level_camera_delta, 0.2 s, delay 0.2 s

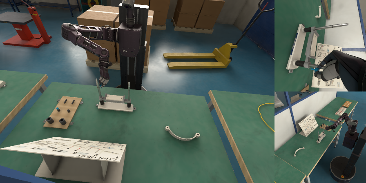R -207 574 581, -49 76 -42, 65 0 -76, 2, tips 13 29 105, 13 51 106, 6 37 56, -8 34 50, -18 34 45. Base. Camera 741, 4 73 68, 100 -6 0

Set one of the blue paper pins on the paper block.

R588491469499486496498t501507498i501493498m500500500r500500500l500499501 B500500500
